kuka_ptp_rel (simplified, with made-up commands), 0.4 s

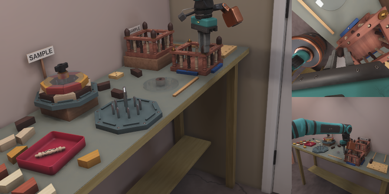R joints -3 3 95 0 81 108, 691 35 969, 0 0 -100, 97 -26 0, 23. Camera -127 950 1324, 73 -55 -41, -63 -77 -9

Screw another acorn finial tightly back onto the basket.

PTP_REL {A1 -0.06, A2 0.13, A3 0.09, A4 -0.13, A5 -0.05, A6 40.57}
GRIP(0.1)
